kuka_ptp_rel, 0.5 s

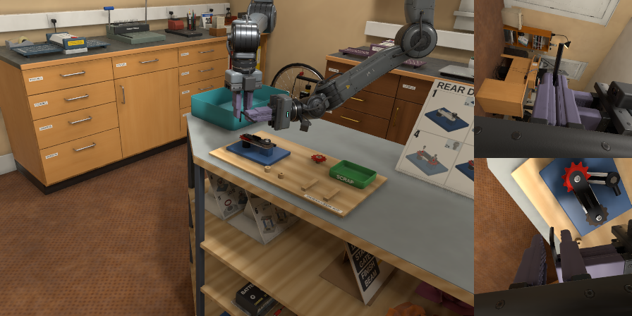R joints 12 -7 -26 79 -15 -93 -23, 449 -8 1028, 0 1 -100, -91 42 0, 22. L joints -1 15 -56 70 34 23 -66, 454 27 1029, 90 -43 0, 0 0 100, 5. Torso joints 727. Base. Camera 1254 641 1409, -69 -56 -46, -65 76 4

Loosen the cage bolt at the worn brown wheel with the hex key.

R: PTP_REL {A1 0.15, A2 -0.04, A3 -0.05, A4 -0.32, A5 0.04, A6 0.17, A7 0.02}
R: GRIP(0.0)
L: GRIP(0.0)
